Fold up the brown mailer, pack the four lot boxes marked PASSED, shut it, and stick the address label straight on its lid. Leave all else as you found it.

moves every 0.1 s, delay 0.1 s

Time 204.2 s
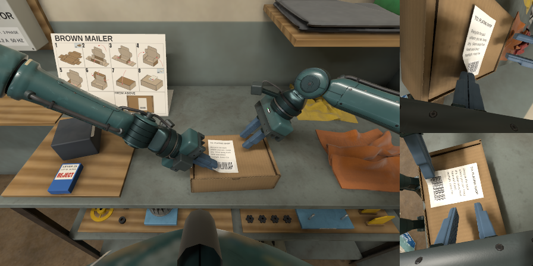C545 R528602340447585500495497600028e610556288 L507608325575565505565424501000e414521305 E500546

R483503498 L501500499500496500500
R475504498 L501501499
R471505498 L500502500
R473508499e485502513
R478510499
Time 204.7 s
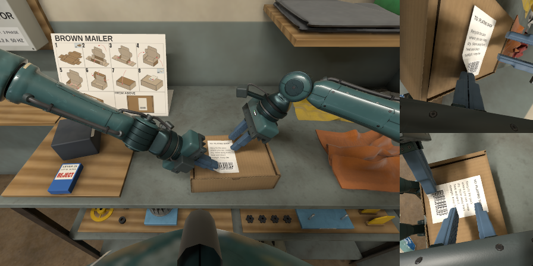C545 R516604339447585500494497600028e603558294 L508608324575565508565424503000e412522305 E500546

R486510499 L500500500
R492510499
R497510500
R500509500
R501508500
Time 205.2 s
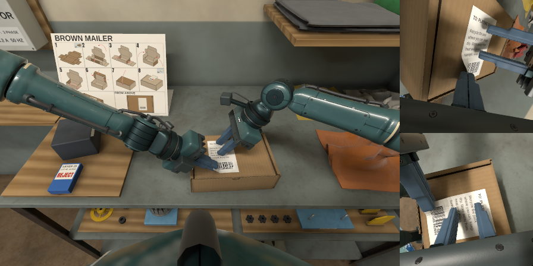C545 R511609339447585500494497600028e600560295 L508608324575565508565424503000e412522305 E500546

R501508500
hold
hold
R501509500 L501498500500500500513
R501510501 L502497500
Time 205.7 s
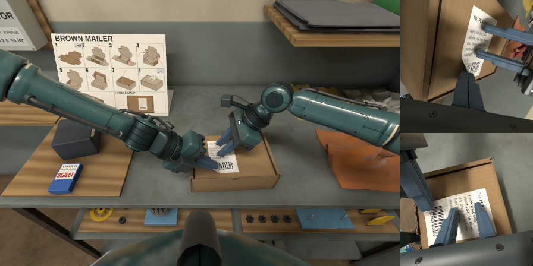C545 R511610339446584500494496600028e600561295 L508608325575566508566425503000e413522305 E500546

hold
L500499500
hold
L500500501
L500500502
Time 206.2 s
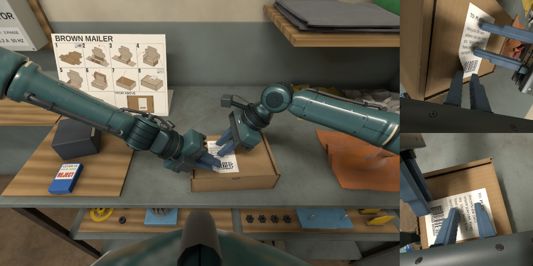C545 R511610339446584500494496600028e600561295 L509607324575566508566425503013e413522306 E500546

hold
hold
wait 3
L500501502
L500501503
hold
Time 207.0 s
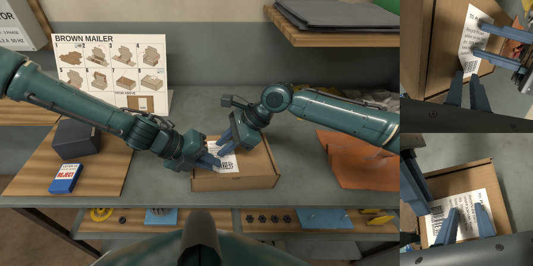C545 R511610339446584500494497600028e600561295 L508607325575566508566425503013e413521306 E500546

L500501501
hold
L499500501
L497498501
L494496500
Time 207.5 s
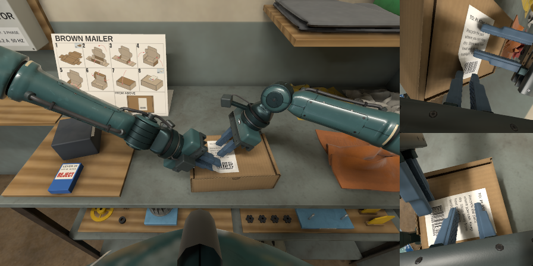C545 R511610339446584500494497600028e600561295 L508607325575566508566425503013e413521305 E500546

L490492500
L486489500499500499500
L480484501500500497500
L473480503500500494500
L469478503500500492500
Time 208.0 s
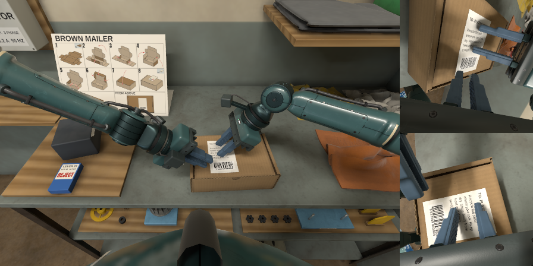C545 R511610339446584500494497600028e600561295 L500601324577563509563423503013e404515299 E500546

L469478504500500492500
L469479504500500492500e468497475
L471480504500500493500e472499476
L482488502500500496500
hold
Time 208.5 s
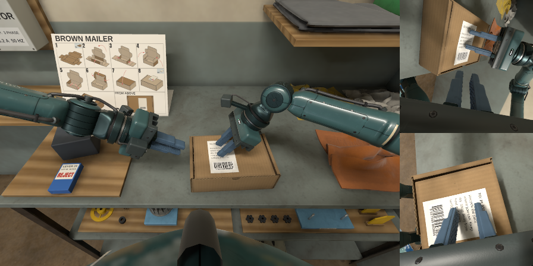C545 R511610339446584500494497600028e600561295 L484589326585552509552415503013e389514287 E500546

hold
hold
hold
hold
R501502500
R500495497
